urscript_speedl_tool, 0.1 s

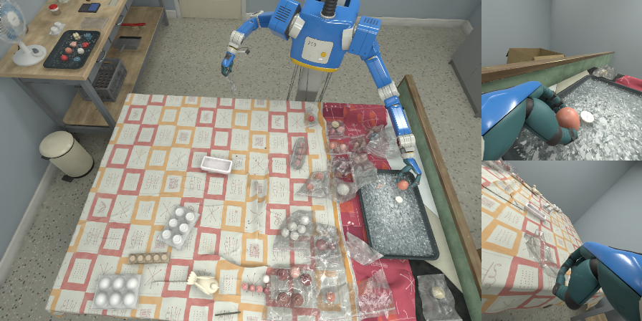R -97 1169 1314, -10 98 -14, -58 -17 -80, 0, tips 18 39 105, 19 51 109, 7 45 63. L 846 1270 610, -42 67 -61, -82 0 57, 40, tips 16 -16 124, 21 -70 126, 4 -73 125. Base. Camera 2072, -1 86 51, 100 1 0

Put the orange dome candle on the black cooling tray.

speedl(in_tool([0.000, 0.000, 0.000, 0.00, 0.00, 0.00]), a=5) # right
rq_move(255) # right
set_thumb([0.000, 0.000, 0.000]) # right
set_index([0.000, 0.000, 0.000]) # right
set_middle([0.000, 0.000, 0.000]) # right
speedl(in_tool([-0.035, 0.008, 0.038, 0.01, -0.14, 0.01]), a=5) # left
rq_move(187) # left
set_thumb([-0.004, -0.013, 0.001]) # left
set_index([0.000, 0.000, 0.000]) # left
set_middle([0.000, 0.000, 0.000]) # left
set_base([0.000, 0.000, 0.00])
